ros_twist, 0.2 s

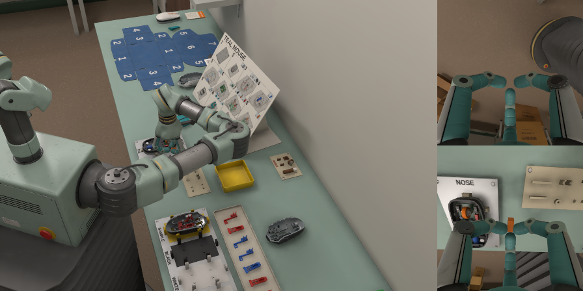R 461 -167 64, 0 -1 -100, -99 -15 0, 8, tips 0 -13 132, 11 7 132, -9 5 131. L 373 374 132, 0 0 -100, -8 -100 0, 14, tips 0 15 132, 13 -8 132, -13 -7 133. Base. Camera -549 -645 1175, 69 20 -70, 30 -95 1

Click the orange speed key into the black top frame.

right_twist: {linear: {x: 0.129, y: 0.154, z: -0.001}, angular: {x: 0.01, y: -0.03, z: 0.09}}
right_gripper: {position: 0.006}
right_thumb: {thumb_x: 0.000, thumb_y: 0.000, thumb_z: 0.000}
right_index: {index_x: 0.000, index_y: 0.000, index_z: 0.000}
right_middle: {middle_x: 0.000, middle_y: 0.000, middle_z: 0.000}
left_twist: {linear: {x: 0.000, y: 0.002, z: 0.000}, angular: {x: 0.00, y: 0.00, z: 0.00}}
left_gripper: {position: 0.014}
left_thumb: {thumb_x: 0.000, thumb_y: 0.000, thumb_z: 0.000}
left_index: {index_x: 0.000, index_y: 0.000, index_z: 0.000}
left_middle: {middle_x: 0.000, middle_y: 0.000, middle_z: 0.000}
cmd_vel: {linear: {x: 0.000, y: 0.000}, angular: {z: 0.00}}
